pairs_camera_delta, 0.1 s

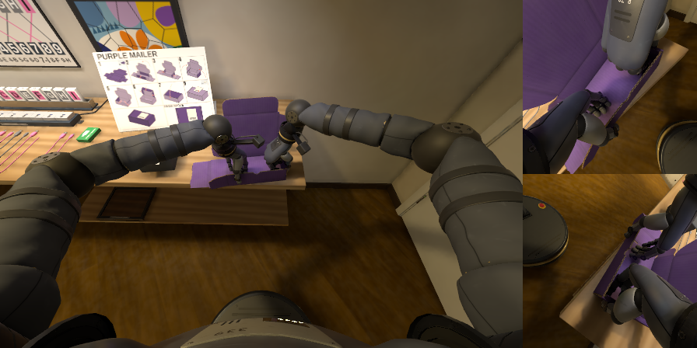R 75 -15 689, 36 53 77, -92 32 21, 0, tips 15 33 122, 18 51 120, 6 45 63, -10 43 56, -22 42 51. L -75 16 660, -2 88 48, -22 46 -86, 39, tips 18 -36 123, 22 -95 125, 3 -86 126, -13 -85 122, -28 -87 109. Base. Head 0 52. Camera 1363, 0 -62 -78

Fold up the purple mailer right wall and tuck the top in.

R: position x=+1 y=-1 z=+5 rotation rx=-0.5 ry=+0.0 rz=+0.0 grip=-1 thumb thumb_x=+4 thumb_y=+34 thumb_z=-16 index index_x=+4 index_y=-22 index_z=-13 middle middle_x=+0 middle_y=+0 middle_z=+0 ring ring_x=+0 ring_y=+0 ring_z=+0 little little_x=+0 little_y=+0 little_z=+0 | L: position x=+1 y=-1 z=+5 rotation rx=-0.5 ry=+0.0 rz=+0.0 grip=+3 thumb thumb_x=+0 thumb_y=+0 thumb_z=+0 index index_x=+3 index_y=-6 index_z=-1 middle middle_x=+1 middle_y=+0 middle_z=+0 ring ring_x=+0 ring_y=+0 ring_z=+0 little little_x=+0 little_y=+1 little_z=+0 | base forward=+0 left=+0 turn_left=+0.0 | head pan=-0.1 tilt=+0.0
